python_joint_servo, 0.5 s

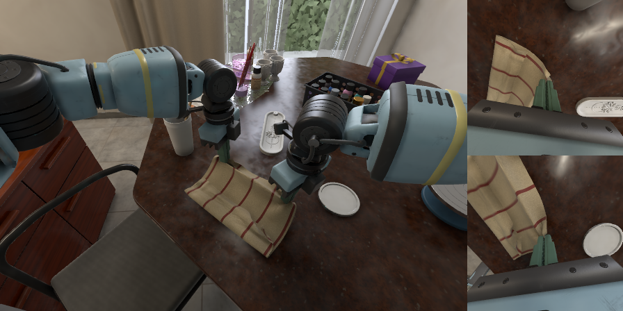R joints 127 21 -102 97 -88 76 28, 510 -44 64, 5 6 -100, 74 -67 0, 2. L joints 127 22 -104 74 102 -78 124, 604 124 62, -3 -7 -100, 96 -26 -1, 2. Torso joints 346. Base. Head 12 45. Camera 214 17 469, 69 15 -71, 21 -98 0
right.servo_j([2.216, 0.361, -1.774, 1.694, -1.531, 1.322, 0.491])
right.gripper.move(0.002)
left.servo_j([2.208, 0.392, -1.816, 1.287, 1.785, -1.357, 2.161])
left.gripper.move(0.002)
torso.move(0.346)
base.move(0.000, 0.000, 0.000)
head.move(0.209, 0.784)

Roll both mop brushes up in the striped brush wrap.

right.servo_j([2.238, 0.315, -1.753, 1.828, -1.520, 1.342, 0.106])
right.gripper.move(0.004)
left.servo_j([2.242, 0.562, -1.802, 1.584, 1.745, -1.382, 1.731])
left.gripper.move(0.004)
torso.move(0.347)
head.move(0.207, 0.784)
